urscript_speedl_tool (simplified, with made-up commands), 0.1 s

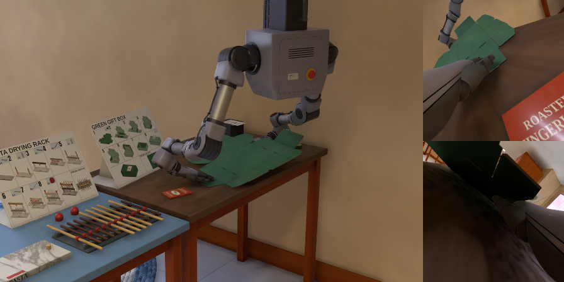R 217 918 2787, -40 88 -26, -74 -47 -48, 28, tips 56 104 74, 30 143 97, 5 150 106, -20 145 97, -44 122 86. L -80 939 2406, 17 98 11, -84 20 -50, 30, tips 56 -104 74, 30 -143 97, 5 -155 100, -20 -144 98, -44 -122 86. Base. Camera 1707, 0 28 96, 100 0 0

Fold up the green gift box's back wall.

right: speedl(in_tool([0.000, 0.000, 0.000, 0.00, 0.00, 0.00]), a=5)
right: rq_move(182)
right: set_thumb([0.000, 0.000, 0.000])
right: set_index([0.000, 0.000, 0.000])
right: set_middle([0.000, 0.000, 0.000])
right: set_ring([0.000, 0.000, 0.000])
right: set_little([0.000, 0.000, 0.000])
left: speedl(in_tool([0.000, 0.000, 0.000, 0.00, 0.00, 0.00]), a=5)
left: rq_move(215)
left: set_thumb([0.000, 0.000, 0.000])
left: set_index([0.000, 0.000, 0.000])
left: set_middle([0.000, 0.000, 0.000])
left: set_ring([0.000, 0.000, 0.000])
left: set_little([0.000, 0.000, 0.000])
set_base([0.000, 0.000, 0.00])
